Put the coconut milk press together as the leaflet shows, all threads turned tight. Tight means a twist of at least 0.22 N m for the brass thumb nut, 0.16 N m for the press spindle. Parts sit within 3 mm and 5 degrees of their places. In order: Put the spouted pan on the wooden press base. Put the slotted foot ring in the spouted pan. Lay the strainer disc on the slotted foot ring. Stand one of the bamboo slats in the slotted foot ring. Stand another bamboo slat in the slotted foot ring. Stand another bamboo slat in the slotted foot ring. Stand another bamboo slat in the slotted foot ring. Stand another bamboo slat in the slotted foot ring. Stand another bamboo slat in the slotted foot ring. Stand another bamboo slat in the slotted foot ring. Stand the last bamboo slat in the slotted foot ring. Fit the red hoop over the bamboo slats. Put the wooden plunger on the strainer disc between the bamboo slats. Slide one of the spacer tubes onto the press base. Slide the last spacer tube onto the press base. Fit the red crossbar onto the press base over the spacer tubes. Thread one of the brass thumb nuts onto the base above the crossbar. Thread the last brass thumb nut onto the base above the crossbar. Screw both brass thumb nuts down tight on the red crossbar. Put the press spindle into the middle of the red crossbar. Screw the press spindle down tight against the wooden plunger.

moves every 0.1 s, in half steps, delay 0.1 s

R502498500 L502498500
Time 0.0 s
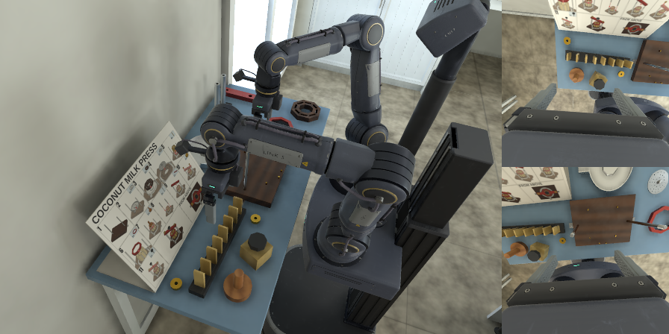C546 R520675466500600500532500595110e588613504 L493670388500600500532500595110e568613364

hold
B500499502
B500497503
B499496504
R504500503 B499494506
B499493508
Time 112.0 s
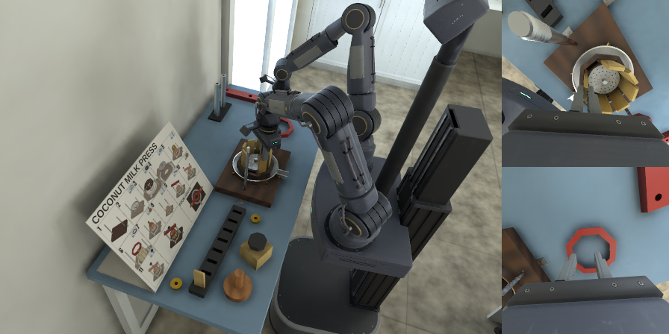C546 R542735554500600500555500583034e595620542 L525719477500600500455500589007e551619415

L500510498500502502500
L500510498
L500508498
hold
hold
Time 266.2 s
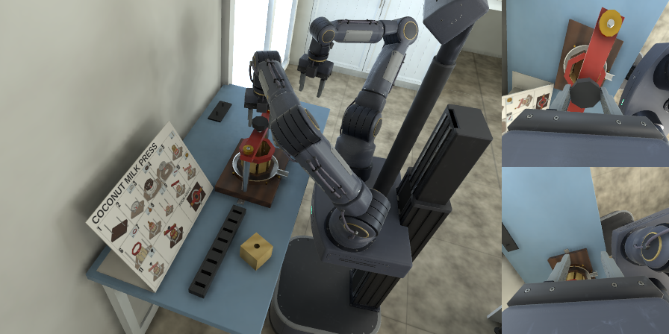C546 R565685531500600500587500451059e639635556 L520692488500600500598500482055e534630411

L505500497500616502500e472526497
L505500497500616502500
L505500497500616502500
L505500497500614500500
L505500497500614500500e476530500
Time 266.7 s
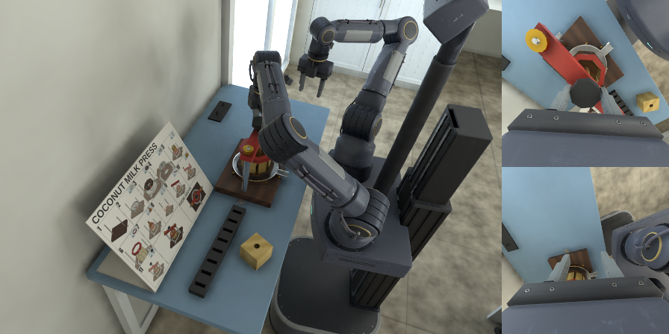C546 R565685531500600500587500451059e639635556 L520692488500600500532500405055e528637410

L505500497500614500500
L505500497500614500500
L505500497500606500510e477530502
L505500497500568500500
L505500497500526500500
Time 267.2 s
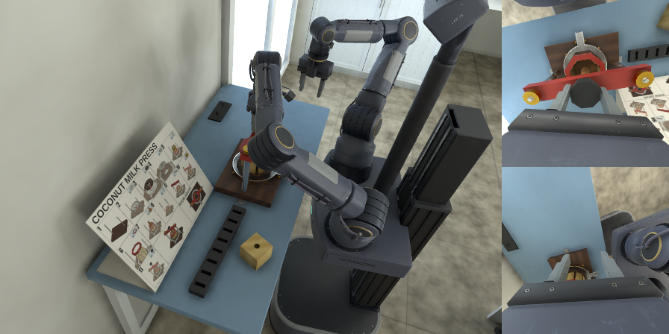C546 R565685531500600500587500451059e639635556 L520692488500600500439500421056e522644410

hold
L500498498500494500500
L500498498500454500500
L502498498500412500500
L502498498502392500500
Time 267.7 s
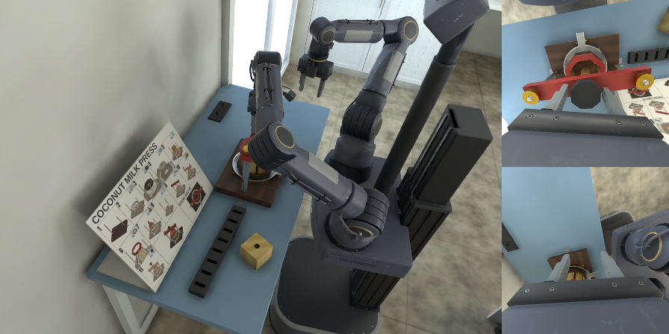C546 R565685531500600500587500451059e639634556 L520692488500600500455499411065e522644411

L500498498502388500500e519476497
L501498496500388500500
L501498496500388500500
L502498498500388500500e520476501
L502498498500390500500
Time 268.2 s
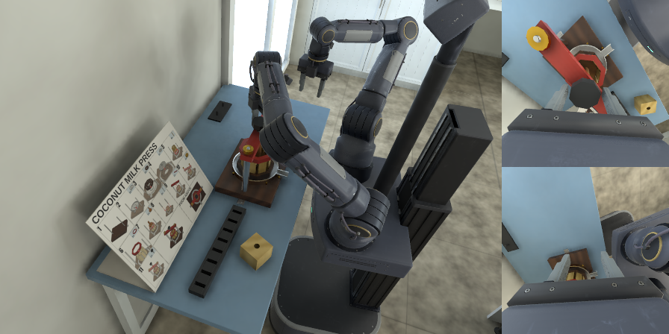C546 R566685531500600500587500451059e639634556 L520692488500600500563500422065e529635410

L502500498500386500500
L502498498502388502500
L503498496500388502500e522482504
L501498496500388500500
L500498498502388500500
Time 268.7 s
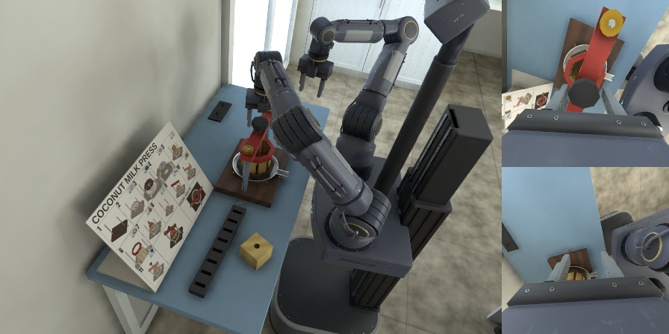C546 R566685531500600500587500451059e639634556 L520692488500600499600500506065e535630411

L502498498502390500500
L503500496500388500500
L500498498500386500500e521486508
L500498498500388500500
L502498498502386500500
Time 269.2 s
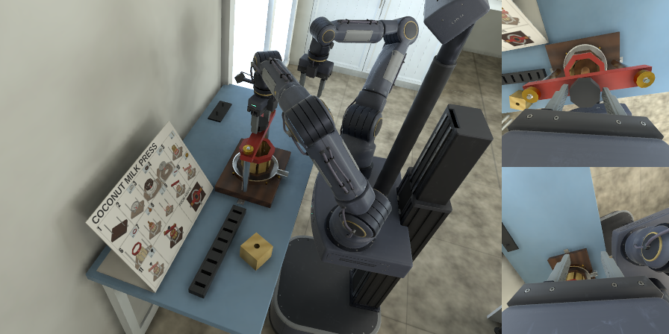C546 R566685531500600500587500451059e639634556 L520692488500600499544501590065e541625413

L502498498502390500500
L503498496500388500500
L501498496500388500500e519488509
L502498498500386502500
L502500498500388502500
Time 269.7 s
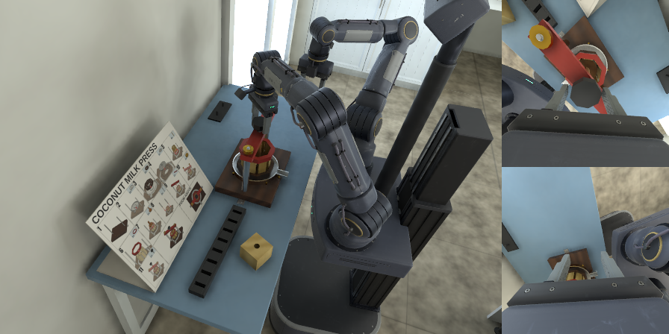C546 R565685531500600500587500451059e639634556 L520692488500600499435500576065e549620416

L502500498502390500500
L503498496502388500500
L503498496500396500460e517494509
L503498496500432500460
L500498498500476500460
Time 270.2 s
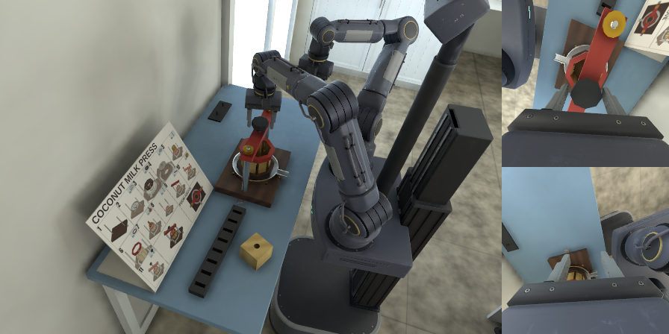C546 R566685531500600500587500451059e639634556 L520692488500600500400500496062e554618419

L500498498500498502460
L504498499500502500490
L504498499500502500490
L504498499500500500490
hold
L504498499500502500500
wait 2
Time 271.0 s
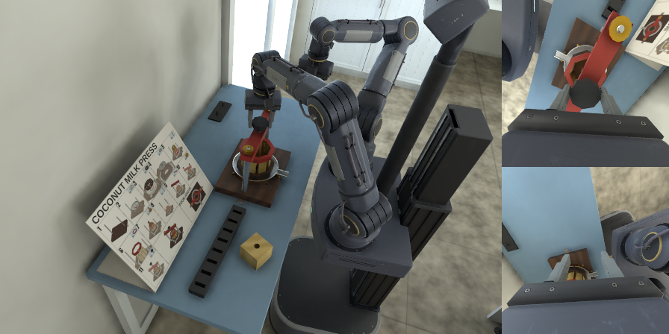C546 R565685531500600500587500451059e639634556 L520692488500600500400500495055e554618419

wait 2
L504498499500548500500
L504498499500594500500
L504498499500614500500
L504498499500614500500
L504498499500616500500
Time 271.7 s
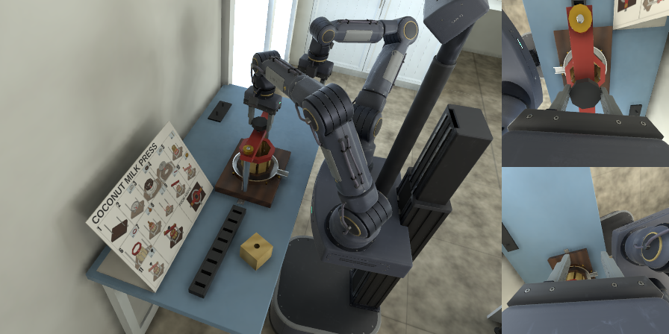C546 R565685531500600500587500451059e639634556 L520692488500600500424500565055e550620417

L504498499500614500500e472514487
L504498499500616500500
L505498497500616500500
L505498497500614500500
L505498497498616500500
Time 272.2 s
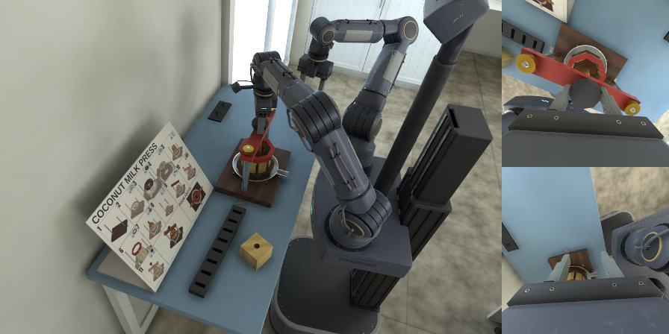C546 R565685531500600500587500451059e639634556 L520692488500600500507500600055e545622414

L505500497498616500500e471520491
L505500497498616500500
L505500497498616500500
L505500497498614500500
L505500497498614500500e472524495
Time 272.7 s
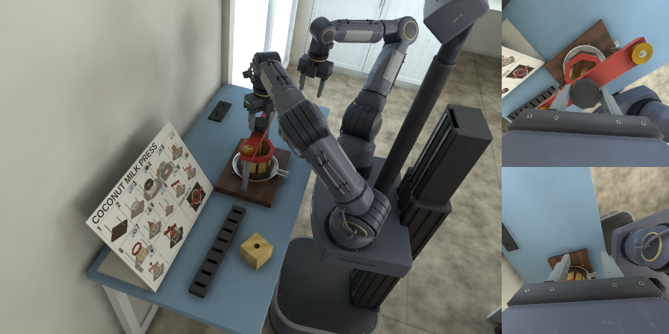C546 R565685531500600500587500451059e639634556 L520693488500600500590500543055e538627412

L505500497498616500500
L505500497498614502500
L505500497498616502500e472526495
L505500497500614502500
L505500497500614500500
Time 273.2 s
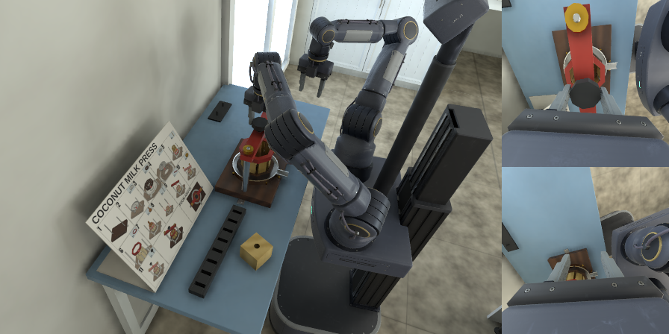C546 R565685531500600500587500451059e639635556 L520693488500600500582500443055e531633410

L505500497500616500500
L505500497500616500500e476530500
L503500496500614500500
L503500496500612500500
L503500496500616500500e475530502
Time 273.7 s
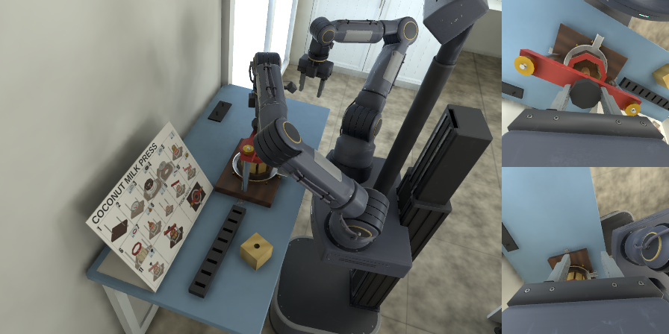C546 R566685531500600500587500451059e639635556 L520693488500600500491500400055e525640410

L505500497500608500510
L504500499500568500509
hold
hold
L502498498
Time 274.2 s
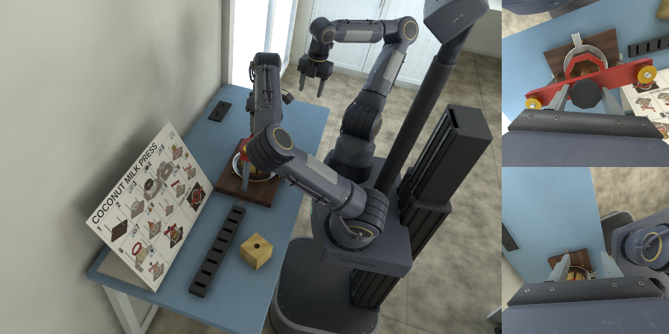C546 R566685531500600500587500451059e639634556 L520693488500600500435500424065e521645410

hold
L501498496500492500500
L501500496500454500500
L500500498500412502500e512482498
L502498498500394502500
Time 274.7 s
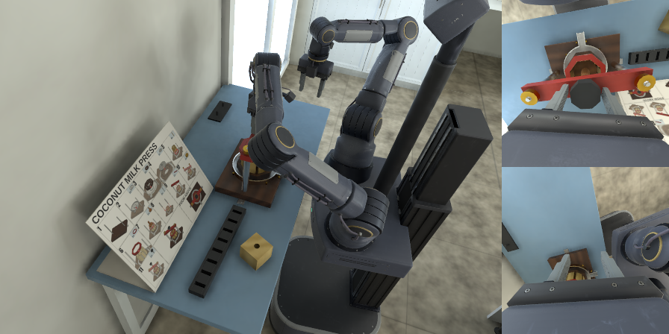C546 R566685531500600500587500451059e639634556 L520693488500600500455500411064e522644410

L502498498500388500500
L503498496502388500500
L501498496502388500500e520478499
L502498498500386500500
L502498498500388500500
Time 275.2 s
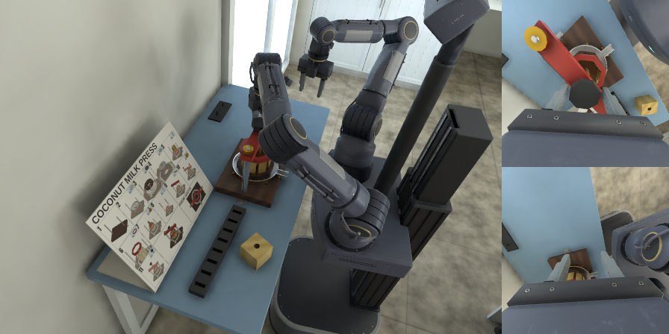C546 R566685531500600500587500451059e639634556 L520693488500600500554500416064e528637410

L502498498500388500500
L501498496500390500500e520480503
L500498498502388502500
L500498498502388502500
L502498498500390500500
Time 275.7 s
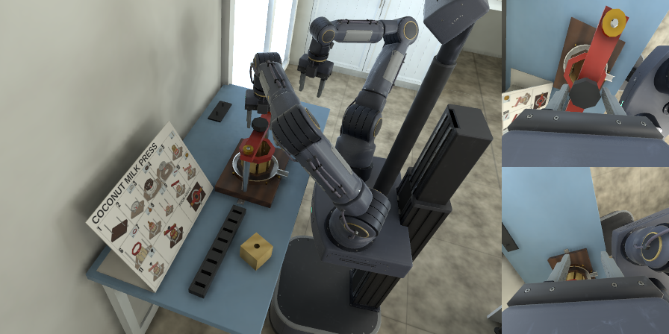C546 R565685531500600500587500451059e639634556 L520693488499600500600501506064e534630411

L503498496500388500500e519484507
L502498498502388500500
L502500498502388500500
L503500496500388500500
L501498496500386500500
